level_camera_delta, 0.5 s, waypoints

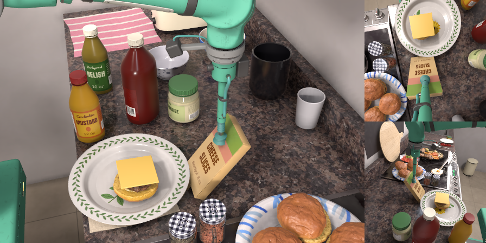R 68 584 628, 1 100 1, -26 0 97, 40. Camera 704, -1 65 76, 100 2 0

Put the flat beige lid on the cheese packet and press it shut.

R492496498499500501500
